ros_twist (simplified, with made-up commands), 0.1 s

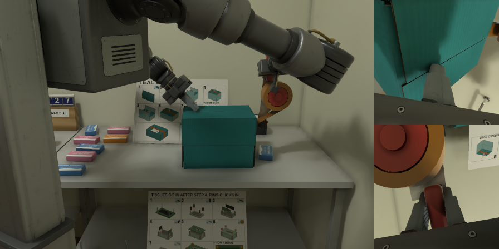R 748 -262 328, 80 45 -41, -51 86 -5, 22. L 602 -34 208, 19 -70 -69, 18 -66 73, 0. Base. Camera -464 -610 517, 83 48 -30, 50 -87 -1

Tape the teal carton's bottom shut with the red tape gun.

right_twist: {linear: {x: 0.000, y: 0.000, z: 0.000}, angular: {x: 0.00, y: 0.00, z: 0.00}}
right_gripper: {position: 0.000}
left_twist: {linear: {x: 0.000, y: 0.000, z: 0.000}, angular: {x: 0.00, y: 0.00, z: 0.00}}
left_gripper: {position: 0.000}
cmd_vel: {linear: {x: 0.000, y: 0.000}, angular: {z: 0.00}}
